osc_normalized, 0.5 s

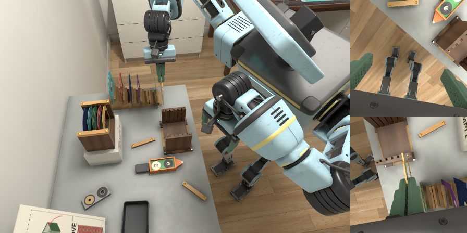R 427 -290 249, 13 25 -96, 89 -46 0, 1. L 429 30 260, 0 0 -100, 0 -100 0, 110. Base. Camera 760 246 860, -36 -47 -81, -81 59 1

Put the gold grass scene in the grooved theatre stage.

[-0.027, 0.657, -0.007, -0.032, 0.013, -0.002, 1.00, 0.000, 0.000, 0.000, 0.000, 0.000, 0.000, -1.00, 0.000, 0.000, 0.000]
